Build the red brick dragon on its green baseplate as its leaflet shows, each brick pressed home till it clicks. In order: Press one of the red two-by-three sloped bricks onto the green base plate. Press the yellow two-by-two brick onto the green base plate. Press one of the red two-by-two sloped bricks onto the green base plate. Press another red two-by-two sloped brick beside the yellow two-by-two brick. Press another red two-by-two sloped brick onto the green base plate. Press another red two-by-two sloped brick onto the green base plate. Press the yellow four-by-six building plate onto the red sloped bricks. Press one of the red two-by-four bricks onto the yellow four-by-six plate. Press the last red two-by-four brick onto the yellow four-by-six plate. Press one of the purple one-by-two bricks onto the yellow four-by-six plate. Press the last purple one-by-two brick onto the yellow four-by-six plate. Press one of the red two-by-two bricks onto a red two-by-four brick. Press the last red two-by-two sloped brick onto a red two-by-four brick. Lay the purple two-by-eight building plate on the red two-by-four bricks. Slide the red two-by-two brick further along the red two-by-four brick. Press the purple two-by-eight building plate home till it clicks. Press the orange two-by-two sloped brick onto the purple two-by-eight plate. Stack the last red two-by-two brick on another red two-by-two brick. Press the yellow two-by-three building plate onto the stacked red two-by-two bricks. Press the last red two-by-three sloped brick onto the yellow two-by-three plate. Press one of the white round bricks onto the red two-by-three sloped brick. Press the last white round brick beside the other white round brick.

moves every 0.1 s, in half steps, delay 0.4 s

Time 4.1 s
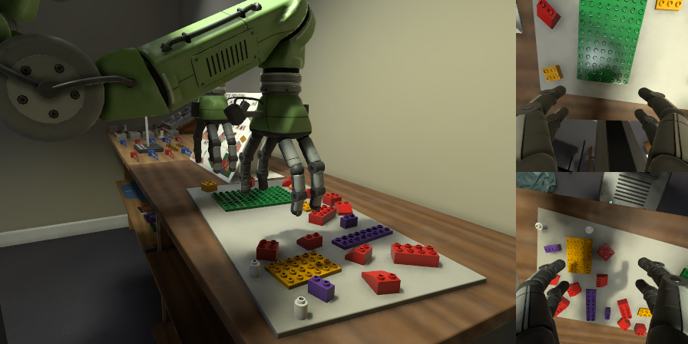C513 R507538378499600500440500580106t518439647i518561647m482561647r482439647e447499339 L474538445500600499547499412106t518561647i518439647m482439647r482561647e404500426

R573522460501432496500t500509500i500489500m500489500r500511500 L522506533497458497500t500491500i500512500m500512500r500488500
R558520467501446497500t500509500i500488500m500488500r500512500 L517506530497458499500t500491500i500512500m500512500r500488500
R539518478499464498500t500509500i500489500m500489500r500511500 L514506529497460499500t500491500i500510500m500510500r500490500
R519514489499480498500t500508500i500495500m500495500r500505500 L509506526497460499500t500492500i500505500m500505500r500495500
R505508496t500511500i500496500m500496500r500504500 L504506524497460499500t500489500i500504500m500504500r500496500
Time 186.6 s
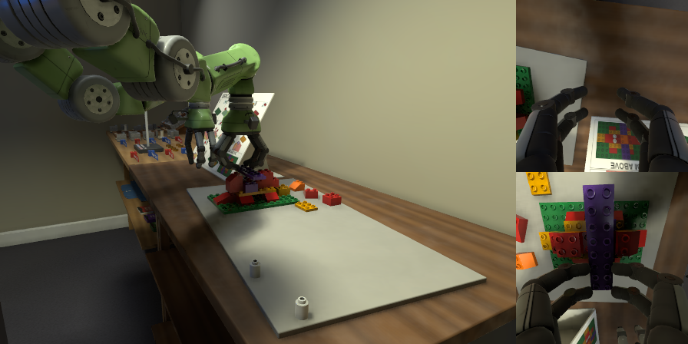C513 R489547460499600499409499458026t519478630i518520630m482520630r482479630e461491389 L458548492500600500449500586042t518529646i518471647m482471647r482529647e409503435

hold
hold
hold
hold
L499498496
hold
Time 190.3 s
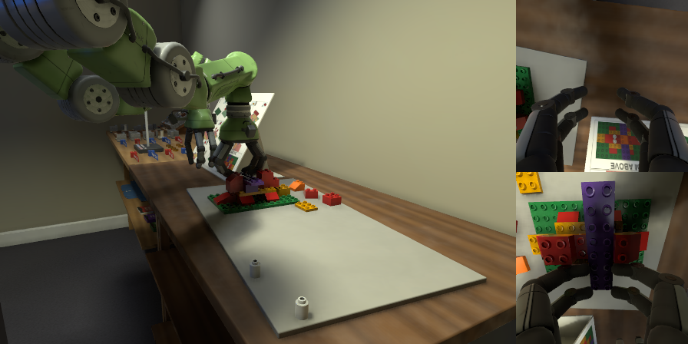C513 R488551459500600499409500458026t518478630i518520629m482520630r482479630e460494387 L458548492500600500449500586042t518529646i518471647m482471647r482529647e409503435

R499498496t500503499i500495498m500494498r500503498
Rt500499500i500501500m500501500r500497501
R499498498m500502500r500496501
R499496498t500498500i500503500m500503500r500495501
R499494498t500497500i500504500m500504500r500494501
R499478498500504500500t500495500i500505500m500506500r500491501
R501464497500510500500t500498500i500502501m500503500r500494501
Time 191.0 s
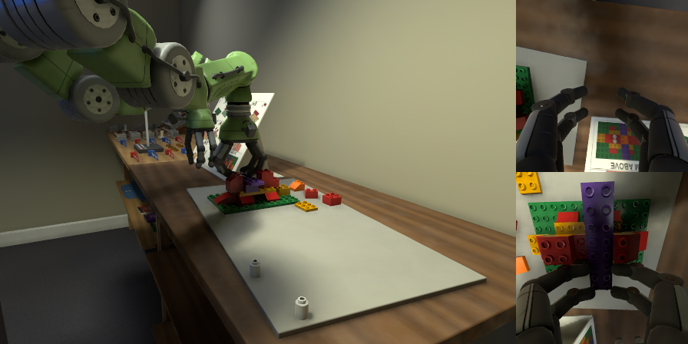C513 R487551459500600499409500458026t518478630i518520629m482519630r482483629e460494387 L458548492500600500448500586042t518529646i518471647m482471647r482529647e409503435

R506464494502530499500t500494501i500506501m500507500r500489501
R511476488500552500500i500507501m500507500r500489500
R514484485500568500500i500507501r500489500
R516488484500576500500
R515492482500580500500
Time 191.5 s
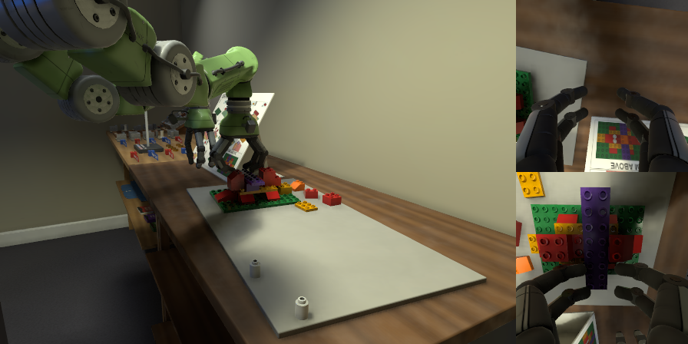C513 R487549459500600499409500460035t518473630i518524629m482525630r482476630e460493387 L458548492500600500449500586042t518529646i518471647m482471647r482529647e409503435

R515496482499582498500r500503500 L499498498
R515498482498582501500r500505500
R516498484500582500500r500505500
R516500484500580500500
R513504483500578500500
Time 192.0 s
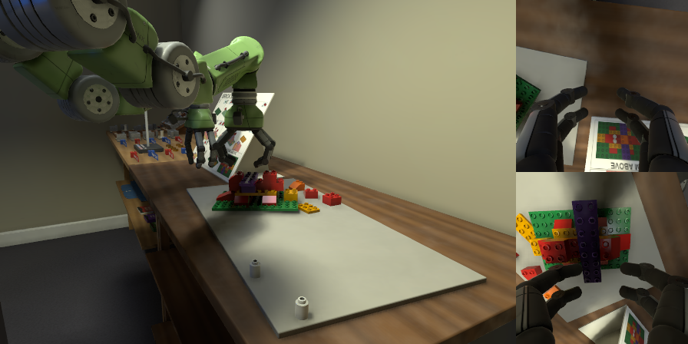C513 R491544456500600500402500519048t518467631i518532631m482532630r482463631e461494385 L458548492500600500449500586042t518529646i518471647m482471647r482529647e409503435

R512508485500564500500
R509512488500546500500
R504516494500524500500
R501518496
R497522497
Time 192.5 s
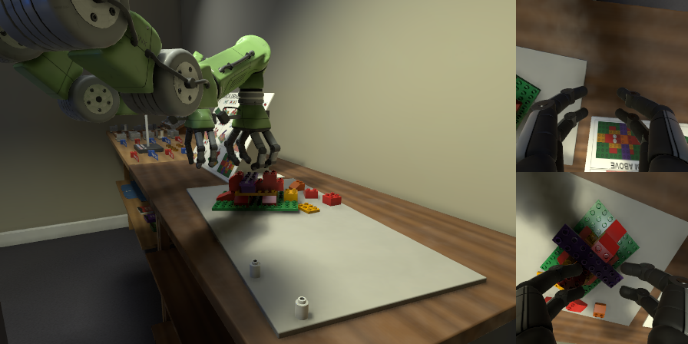C513 R495544452500600500440500580048t518468631i518532631m482532630r482467631e463497383 L458548492500600500449500586042t518529646i518471647m482471647r482529647e409503435

R497522497
R495524498r500496505
R494528496r500496507
R493538492r500495509
R492550488r500494510
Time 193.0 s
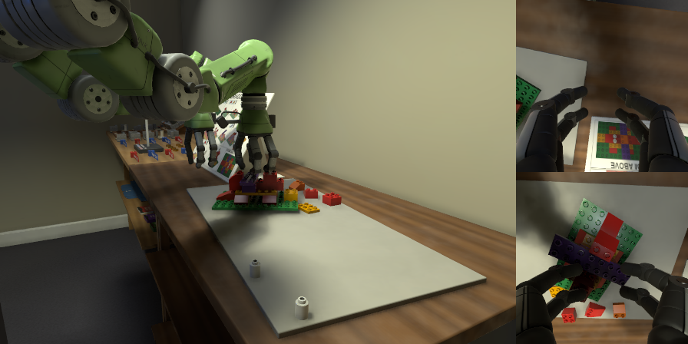C513 R497546451501600500459500591048t518468631i518532631m482532630r482470626e463498383 L458548491500600500449500586042t518529646i518471647m482471647r482529647e409503435

R488560485r500493512
R488568485r500492514
R492568488t501501501
R492564490r500493516
R506506506498500501500r500494516
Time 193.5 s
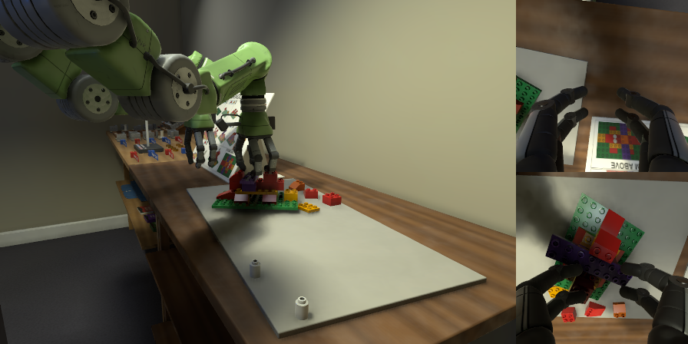C513 R497548451503600501459501591048t518468630i518532631m482532630r482471623e463498383 L458547491500600500449500586042t518529646i518471647m482471647r482529647e410503435

R506504504501500502500t500500502r500495516
Rr500492514
Rt499500500
Rr500490509
R497522492r500489509 L501500497
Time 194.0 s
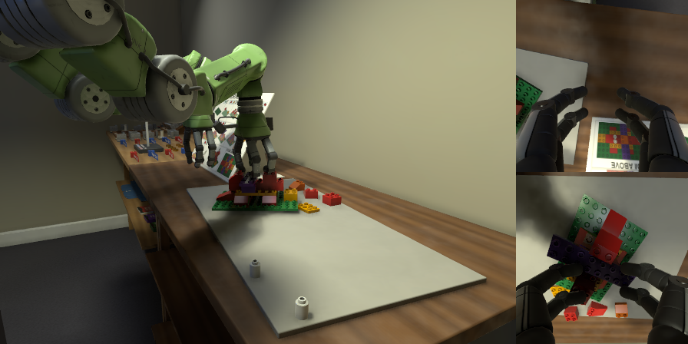C513 R497547450508600499460504592047t519468630i518532631m482532630r482471625e462499383 L457547491500600500448500586042t518529646i518471647m482471647r482529647e410503435

R498520494r500487508
R498518494r500486508
R497518492r500484508
R497516492r500484507
R497514492r500483507
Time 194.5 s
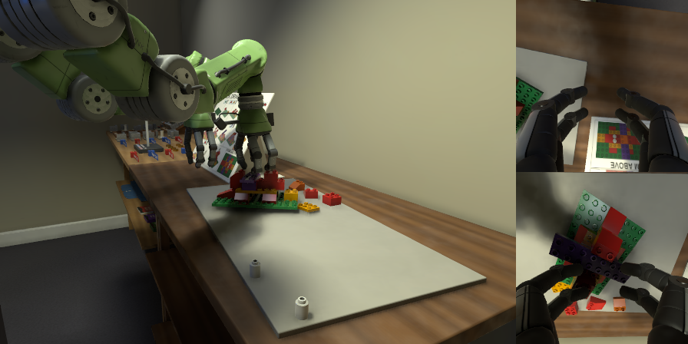C513 R498546452508600501460503592047t518468631i518532631m482532630r482473630e462499383 L458547491500600500448500586042t518529646i518471647m482471647r482529647e410503435

R497512492r500483506
Rr500483506
R500510494
R500510494499498504500r500487505
R500504494500498511500r500488504
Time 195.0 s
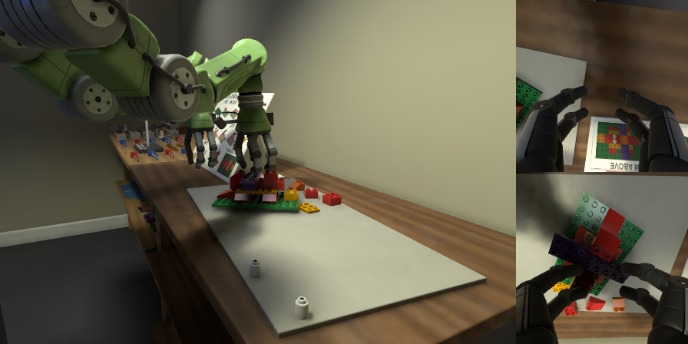C513 R498545452507600501460502592047t518468631i518532631m482532630r482470631e462498383 L458548492500600500448500586042t518529646i518471647m482471647r482529647e410503435

R502496493500498517500r500489503
R504484492501502515500r500494501
R507476491501508508500r500499500
R521474486499524503500r500507497
R536482481496540499500r500510496
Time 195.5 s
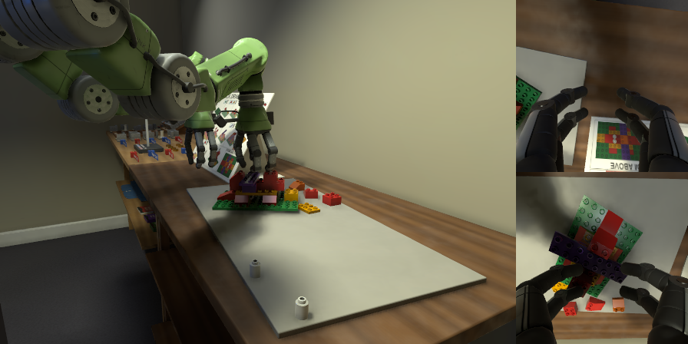C513 R498545452505600500460502592047t518468631i518532631m482532630r482463634e462498383 L458548492500600500448500586042t518529646i518471647m482471647r482529647e410503435

R549494477493554498500r500509496
R555506475494558500500
R547520477496548499500
R530532483497532499500i500498500m500498500r500502500
R514536491499516498500t500500501r500502500
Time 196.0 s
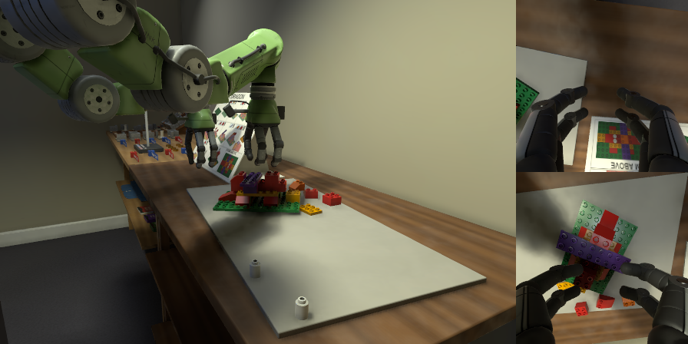C513 R502540449498600498476501597047t518468631i518532631m482532630r482463633e467495384 L458548492500600500449500586042t518529646i518471647m482471647r482529647e409503435

R502534495499506498500t500505499i500491497m500491497r500509497
R499526498t500503499i500498500m500498500r500503500
R499520498t500504498i500494498m500494498r500506498
R499512496t500509497i500487496m500488496r500513496
R499506496t500514495i500479491m500480491r500520491
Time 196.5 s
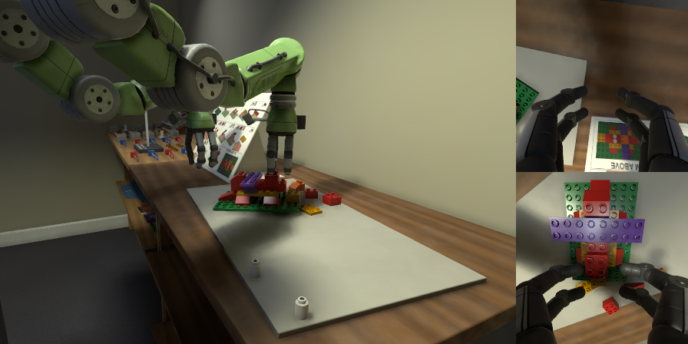C513 R512546445497600495512505599046t518468631i518531631m482531630r482468631e472495384 L458548492500600500449500586042t518529646i518471647m482471647r482529647e409503435

Rt500513495i500481491m500481492r500519491
Rt501513495i500482492m500485495r500514494
Rt501515495i500480492m500492499r500508499
Ri500481492m500496501r500504502
Rt500511495i500483493m500499501r500501502
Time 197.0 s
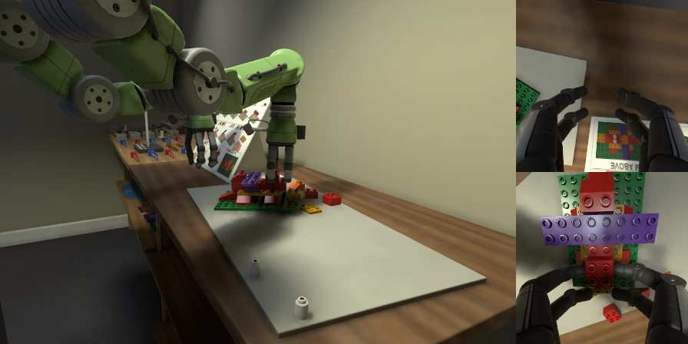C513 R512551445498600495512505599027t518476629i518520627m482517625r482483626e471496383 L458548492500600500448500586042t518529646i518471647m482471647r482529647e409503435

Rt499507497i500487495m500503502r500496503
Rt499505498i500491497m500506503r500493504
Rt499503499i500493498m500508504r500492504
Rt500502499i500495499m500508503r500492503
Rt500502500i500497500m500507503r500493502
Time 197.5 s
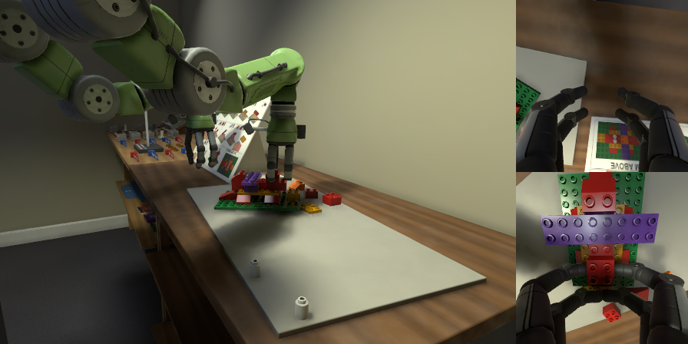C513 R512551445498600495512505599026t519478630i518520629m482507624r482494624e471496383 L458548492500600500449500586042t518529646i518471647m482471647r482529647e409503435

R495504498499500498500t500502500i500498500
R489504500501502496500t500501500m500504501r500496501
R482504504i500499500m500503501
R474504509501498497500r500498501
R469504515502492499500t500503499i500497499m500501501r500501500
